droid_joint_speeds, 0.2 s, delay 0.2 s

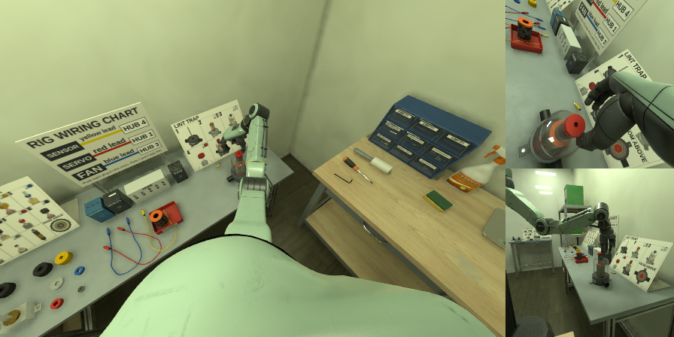R joints 23 45 63 37 -99 -73, 729 -140 193, 1 0 -100, 52 86 0, 61, tips 16 12 149, 31 92 150, 8 92 150, -13 49 80. Torso joints 745. Camera 101 -25 867, 57 -20 -80, -33 -94 0

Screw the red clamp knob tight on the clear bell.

[0.02, -0.04, 0.08, 0.05, -0.18, -0.19, 0.52, 0.003, 0.013, 0.000, 0.000, 0.000, 0.000, 0.000, 0.000, 0.000, 0.000, 0.000, 0.000, 0.000]
